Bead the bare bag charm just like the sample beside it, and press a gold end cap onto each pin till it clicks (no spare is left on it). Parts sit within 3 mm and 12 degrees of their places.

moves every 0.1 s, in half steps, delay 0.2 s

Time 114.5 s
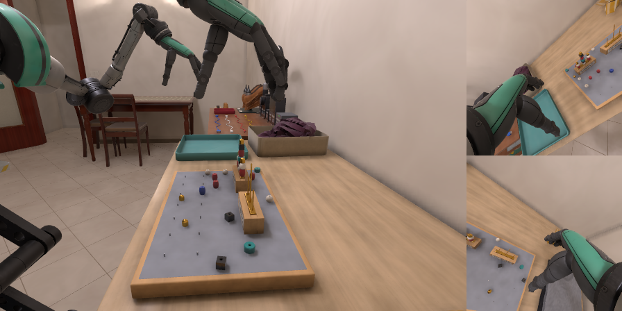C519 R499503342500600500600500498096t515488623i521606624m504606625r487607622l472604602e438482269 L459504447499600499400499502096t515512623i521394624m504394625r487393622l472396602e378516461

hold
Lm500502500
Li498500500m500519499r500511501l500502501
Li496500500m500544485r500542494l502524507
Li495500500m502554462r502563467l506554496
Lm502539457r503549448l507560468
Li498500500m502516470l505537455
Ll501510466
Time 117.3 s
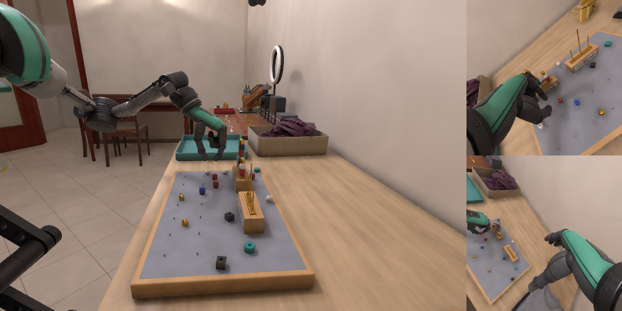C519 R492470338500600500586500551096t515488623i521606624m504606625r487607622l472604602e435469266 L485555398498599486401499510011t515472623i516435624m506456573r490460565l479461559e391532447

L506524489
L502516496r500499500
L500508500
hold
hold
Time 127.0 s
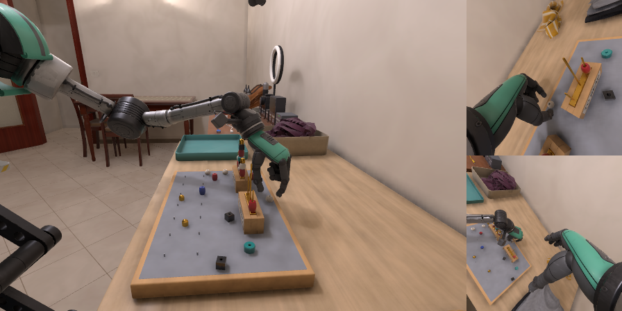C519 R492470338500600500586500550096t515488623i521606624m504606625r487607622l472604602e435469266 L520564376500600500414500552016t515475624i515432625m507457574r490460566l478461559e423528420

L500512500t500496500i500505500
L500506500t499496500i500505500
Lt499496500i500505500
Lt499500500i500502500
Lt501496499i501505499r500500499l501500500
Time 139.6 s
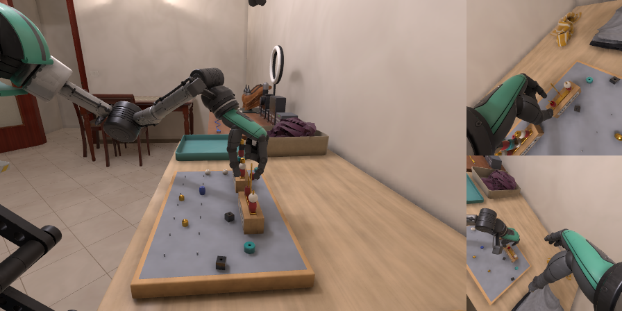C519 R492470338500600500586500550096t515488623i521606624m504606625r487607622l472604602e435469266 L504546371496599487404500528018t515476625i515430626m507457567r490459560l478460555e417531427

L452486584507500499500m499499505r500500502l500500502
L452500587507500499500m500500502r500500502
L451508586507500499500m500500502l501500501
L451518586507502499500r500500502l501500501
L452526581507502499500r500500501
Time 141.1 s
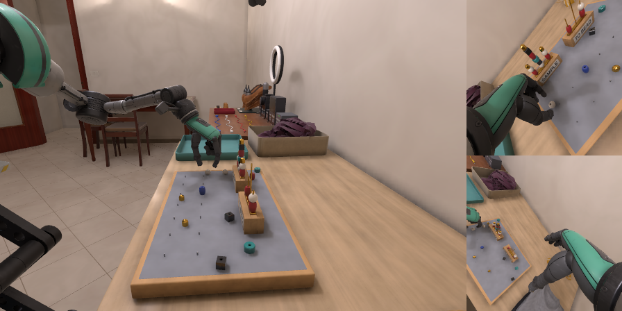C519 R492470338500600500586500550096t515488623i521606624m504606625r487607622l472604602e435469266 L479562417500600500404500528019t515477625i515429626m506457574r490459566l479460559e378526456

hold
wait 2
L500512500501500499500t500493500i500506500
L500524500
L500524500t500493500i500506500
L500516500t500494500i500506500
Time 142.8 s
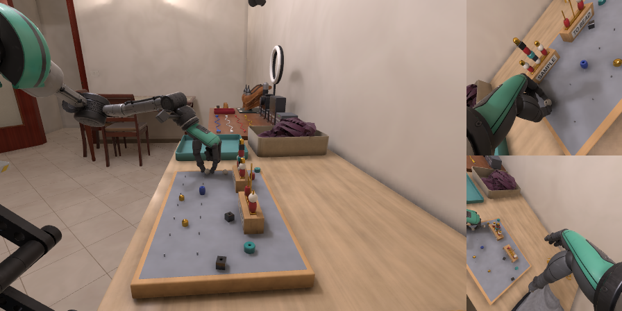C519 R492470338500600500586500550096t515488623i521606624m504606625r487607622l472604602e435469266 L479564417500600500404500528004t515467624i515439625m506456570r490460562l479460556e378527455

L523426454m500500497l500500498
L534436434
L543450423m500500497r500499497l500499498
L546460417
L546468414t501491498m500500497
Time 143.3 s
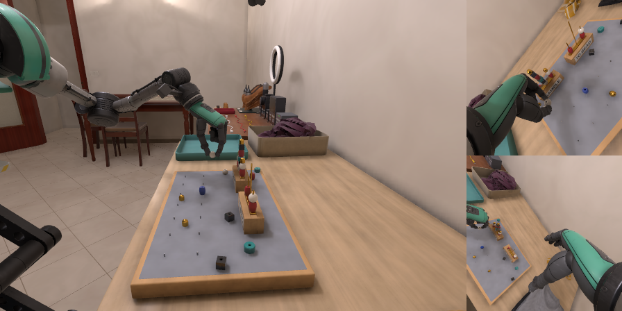C519 R492470338500600500586500550096t515488623i521606624m504606625r487607622l472604602e435469266 L485548405500600501404500528004t515467624i515439626m506456567r490460559l479460553e390526452

L548474413
L549480412m500499498r500498499l500499499
L548486413
L545492419
L539498430
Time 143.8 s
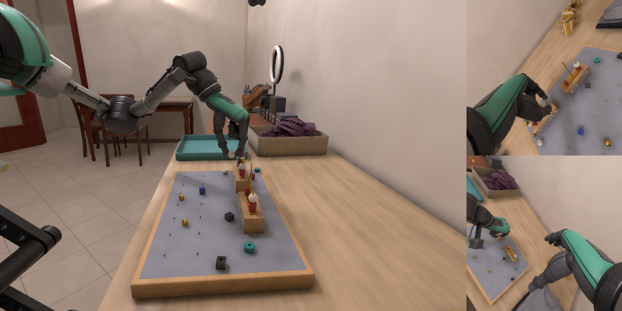C519 R492470338500600500586500550096t515488623i521606624m504606625r487607622l472604602e435469266 L500541379500600501404500528005t515467624i515439626m506455563r490457556l478458551e415528432

L526504449
L517508468
L508510485
L503508494
hold
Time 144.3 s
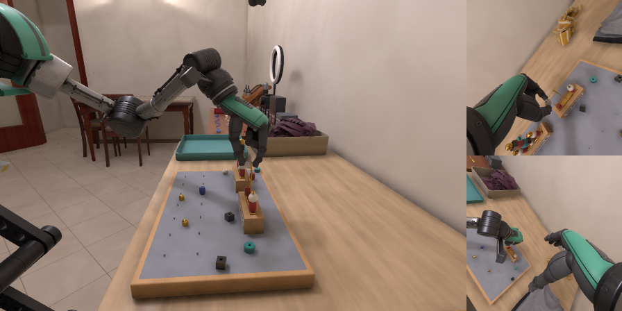C519 R492470338500600500586500550096t515488623i521606624m504606625r487607622l472604602e435469266 L507542367500600501404500528005t515467624i515439626m506455563r490457556l478458551e423527422

hold
L499500501
hold
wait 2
L499508501499500499500
L498516504
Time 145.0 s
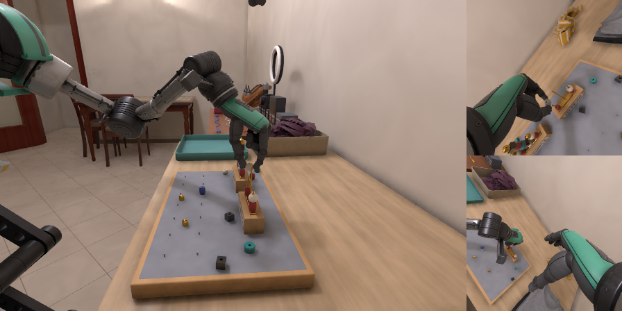C519 R492470338500600500586500550096t515488623i521606624m504606625r487607622l472604602e435469266 L507543366500600501404500528005t515467624i515439626m506455563r490457556l478458551e422528422

L498520504
L499520501
L499522501
L500524500
L500522500
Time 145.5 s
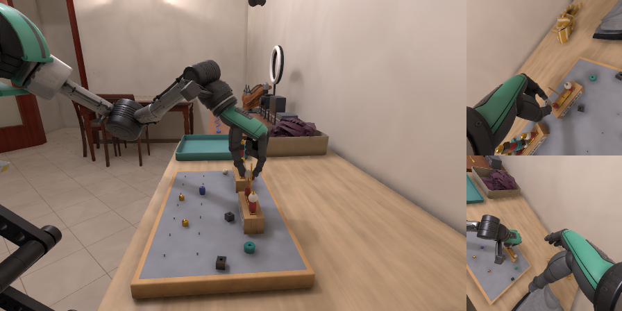C519 R492470338500600500586500550096t515488623i521606624m504606625r487607622l472604602e435469266 L506548367501600500404501528005t515467624i515439626m506455563r490457556l478458551e420530423

L500518500
L500510500
hold
hold
L499502499t501494498i501507498
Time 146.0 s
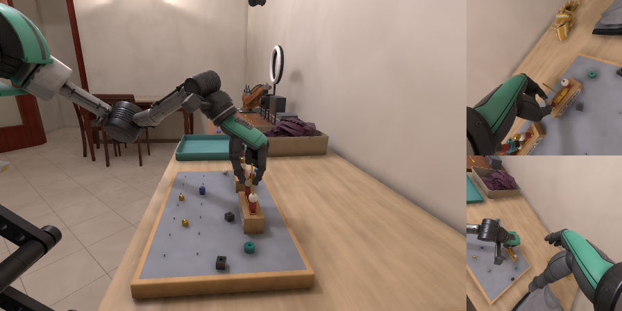C519 R492470338500600500586500550096t515488623i521606624m504606625r487607622l472604602e435469266 L506552367501600500404501528005t515467624i515439626m506455563r490457556l478458551e419531423

Lt500498499i500502499
Lt500501500i500499500
L499498501t500501500
L499488501t500502500i500498500
L500476503t500502500i500498500
L497458511497496500500t500505500i499495500m500500502r500501501l500501501
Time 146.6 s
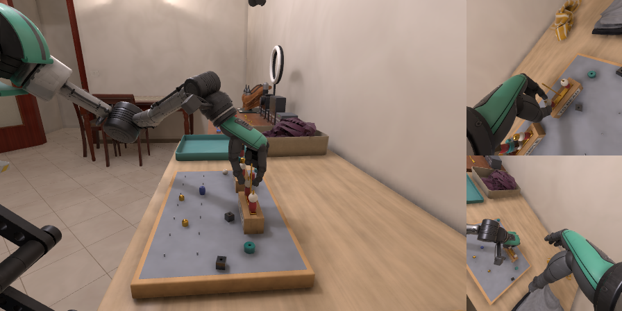C519 R492470338500600500586500550096t515488623i521606624m504606625r487607622l472604602e435469266 L506553367501600500404501528007t515468624i515437626m506455563r490457556l478458551e419532423

L492446524496494501500t500508500i499493500r500501502
L486442550496492501500i500494500m500501507r500502506l500501504
L478448574493488501500m500501504r500501504l501503505
L475458588491486502500m500502505r500502504l501502506
L473464592493486504500m500501504r500502503
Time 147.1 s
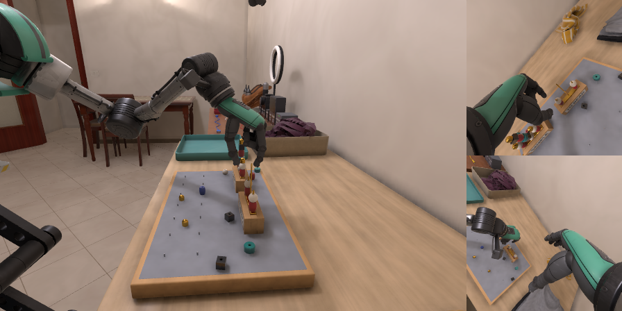C519 R492470338500600500586500550096t515488623i521606624m504606625r487607622l472604602e435469266 L504540375501600497403501523019t515477624i515429626m506456567r490459560l478459554e418528429

L473474595494488503500m500500505r500501503
L472482596493488501500m500500502l500500502
L472492596493486501500m500499502r500500502
L473504595493486504500r500499501
L478526583494490503500r500499501
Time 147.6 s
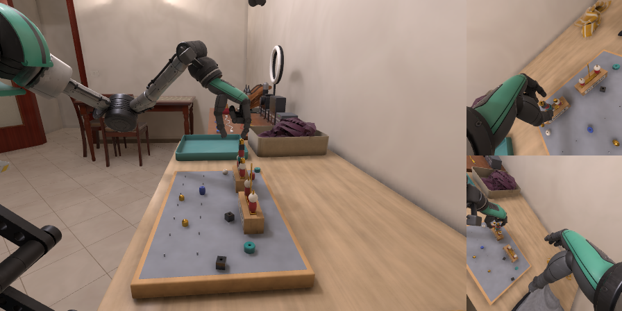C519 R492470338500600500586500550096t515488623i521606624m504606625r487607622l472604602e435469266 L497532401500599489401502510020t515477624i515429626m506457573r490461564l478461559e405527443

L483548564496492501500
L491570538
L497586514499498501500
L499586501
L500576500
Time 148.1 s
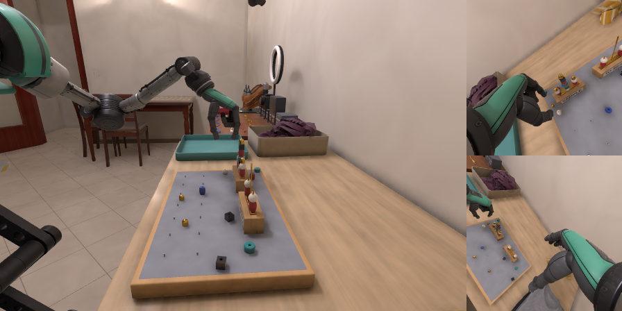C519 R492470338500600500586500550096t515488623i521606624m504606625r487607622l472604602e435469266 L492542417500599485400500502020t515477624i515429626m506457574r490460566l478461560e394529449

L500556500
L500538500
L500520500
L500512500
L500506500
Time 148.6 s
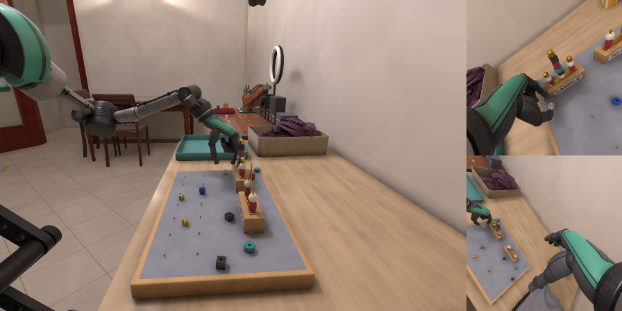C519 R492470338500600500586500550096t515488623i521606624m504606625r487607622l472604602e435469266 L492560418499599484400500502020t515477624i515429626m506457574r490460566l478461560e389534447

hold
hold
hold
hold
L500510500t500495500i500507500
L500522500
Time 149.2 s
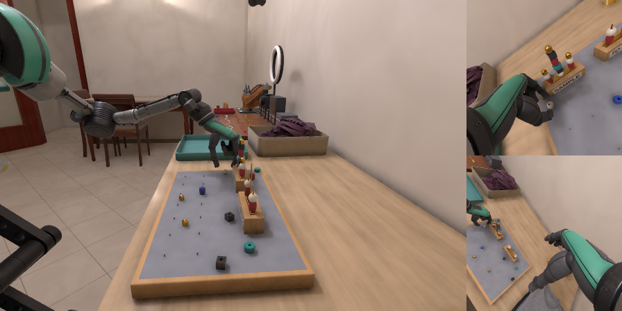C519 R492470338500600500586500550096t515488623i521606624m504606625r487607622l472604602e435469266 L492562418500599485400500502020t515477624i515429626m506457574r490460566l478461560e388534447

L499524499t500495500i500507499
L500516500501500499500t500496500i500507499
L500510500t500496500i500506500
L499506499t500496500
Lt500498500i501505500
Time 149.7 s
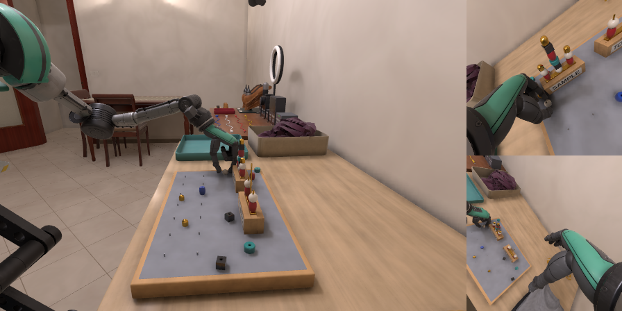C519 R492470338500600500586500550096t515488623i521606624m504606625r487607622l472604602e435469266 L492567418500599485400500502008t515470624i515439625m507456574r490460566l478461560e387535446

Lt501497499i501504498
Lt501493498i502508497m500500497r500500498l501500498
L500498500t501491497i501508497r500500497
L500486500m500500497l501499497
L500470500m500500497r500500497
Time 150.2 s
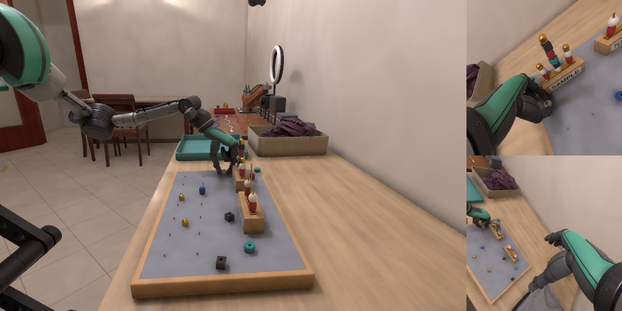C519 R492470338500600500586500550096t515488623i521606624m504606625r487607622l472604602e435469266 L492567418500599485400500502006t515469624i516441625m507456572r490460564l479461558e387535446

L500444500m500500497r500500497l501500497
L500422500m500500497l500500498
L500408497m500500497r500500497l500500498
L502406487500504500500
L509414465500510500500m500500497r499499497l500499498
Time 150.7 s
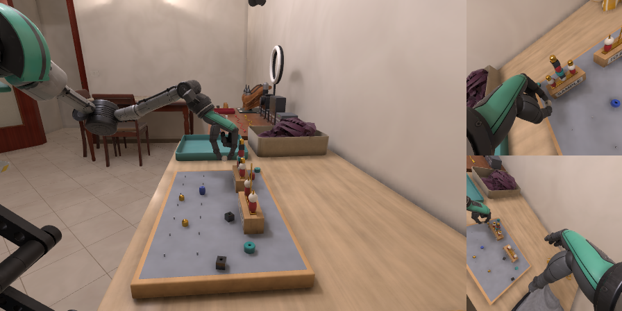C519 R492470338500600500586500550096t515488623i521606624m504606625r487607622l472604602e435469266 L492551417500599485400500502006t515469624i516441625m507456567r491460560l479460555e391531448

L514428441501516501500
L519442423500518503500m500500497l500499498
L522454415499520501500
L524462410499520499500m500499498r500499499l500499499
L524470408499518499500
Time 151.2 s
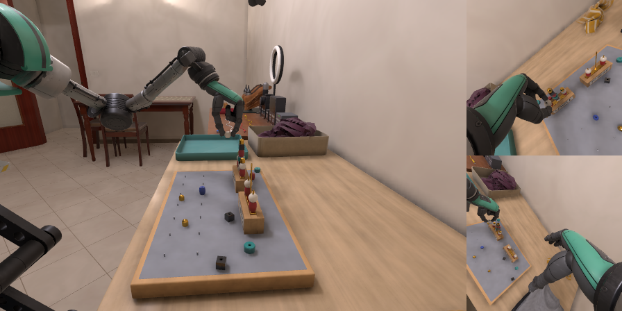C519 R492470338500600500586500550096t515488623i521606624m504606625r487607622l472604602e435469266 L496534403497599486401499514006t515469624i516441625m507456564r490459557l478459552e403527445

L524476405500518500500
L524482405500518500500r500498499l500500499
L526488403499520499500
L524496405499520499500
L519506415499518499500
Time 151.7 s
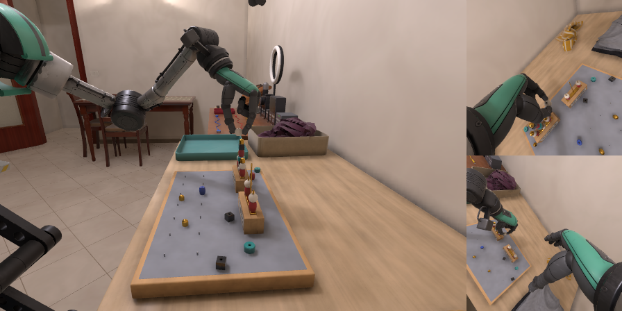C519 R492470338500600500586500550096t515488623i521606624m504606625r487607622l472604602e435469266 L502527378495599486405499532006t515469624i516441625m507455562r490457556l478458551e420524431

L517514430499514499500
L512520454500508500500
L505520476
L502516490
L500512497499500499500
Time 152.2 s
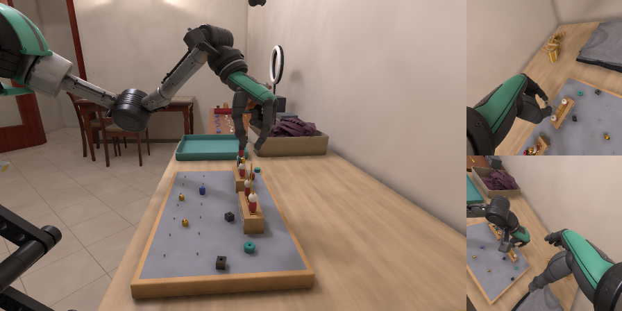C519 R492470338500600500586500550096t515488623i521606624m504606625r487607622l472604602e435469266 L507530359493599487410499544006t515469624i516441625m507455562r490457555l478458551e428522419

hold
hold
hold
L499500501
hold
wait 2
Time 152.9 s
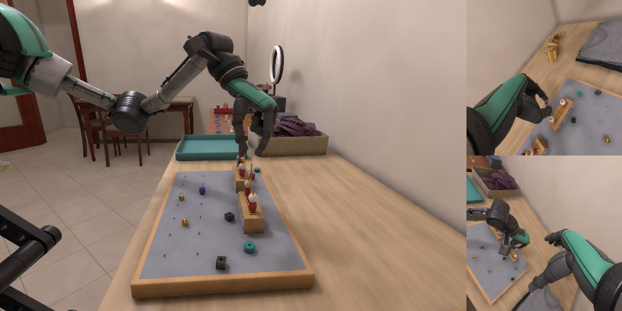C519 R492470338500600500586500550096t515488623i521606624m504606625r487607622l472604602e435469266 L507532358494599486410500544006t515469624i516441625m507455562r490457555l478458551e427524418

L503506503
L504514504
L501518504
L499518501
L500518500
L500520500
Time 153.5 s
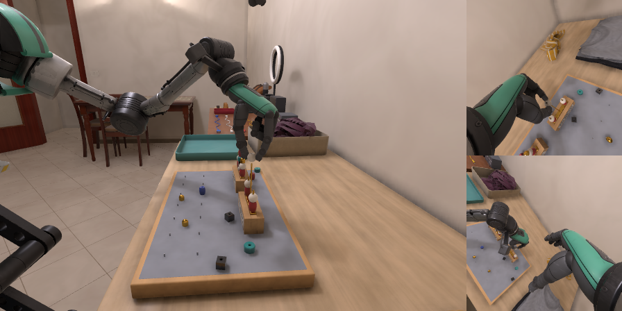C519 R492470338500600500586500550096t515488623i521606624m504606625r487607622l472604602e435469266 L508536359493599486410500544006t515469624i516441625m507455562r490457555l478458551e426525418

L500530500
L500540500
L500552500
L500560500
L500556500
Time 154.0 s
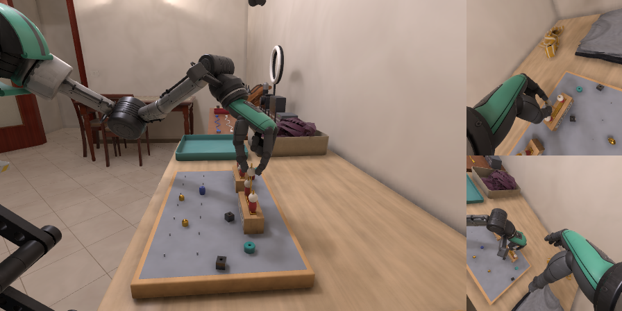C519 R492470338500600500586500550096t515488623i521606624m504606625r487607622l472604602e435469266 L508544359493599486410500544006t515469624i516441625m507455562r490457555l478458551e424528419

L500546500
L500532500
L500520500
L500510500
hold
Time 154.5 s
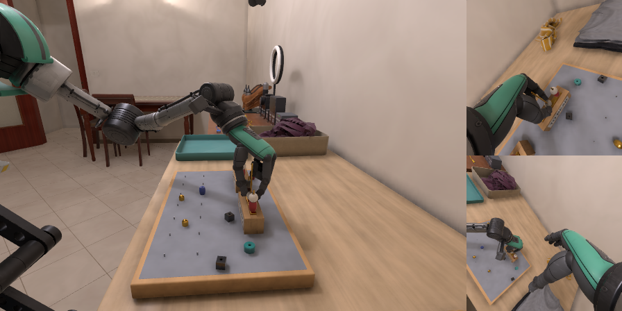C519 R492470338500600500586500550096t515488623i521606624m504606625r487607622l472604602e435469266 L508557359493599486410500544006t515469624i516441625m507455562r490457555l478458551e420532419

hold
L499500501t500494499i501506498
Lt500498500i500502500
L500500500t500501500i500499500
L500498500t500501500i500499500
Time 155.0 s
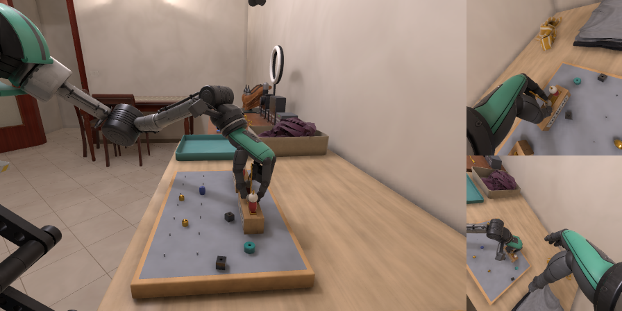C519 R492470338500600500586500550096t515488623i521606624m504606625r487607622l472604602e435469266 L508558359494599486410500544007t515470624i516441625m507455562r490457555l478458551e420533419

L500490500t500502500i500498500
L500476500t500502500i499498500
L500456500t500505500i499493500m500500502r500501501l500501501
L497442497t500504500i500493500r500501502
L492440485500496500500t500502500m500501507r500502506l500501504
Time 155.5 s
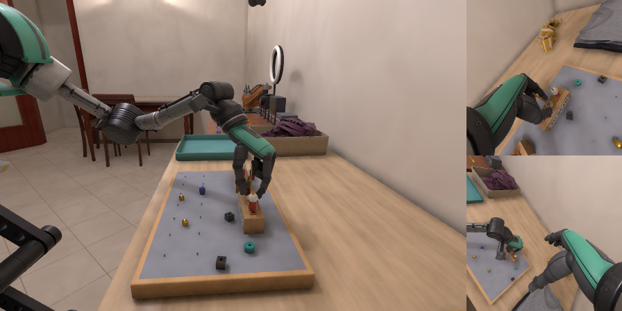C519 R492470338500600500586500550096t515488623i521606624m504606625r487607622l472604602e435469266 L508554359493599486410500544011t515472624i515438626m507455562r490457555l478458551e420532419

L484452468500490500500i500497500m500501504r500501504l501501504
L476472444500482500500m499501508r500502506l501501506
L467494422501478501500m499501504r500501505
L463512412501478501500m500501504l501501504
L463524412500478500500m500500502r500500502l500500502
